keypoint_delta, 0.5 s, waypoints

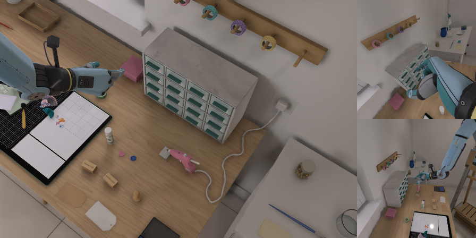R -161 809 641, 23 59 77, 96 -1 -28, 41, tips 15 8 124, 15 85 125, 6 44 74, -10 40 66, -22 39 60. Camera 1173, 5 86 51, 100 -6 0

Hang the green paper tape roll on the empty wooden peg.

R474642612427499485422500532t500500500i500500500m500500501r500500499l500500500
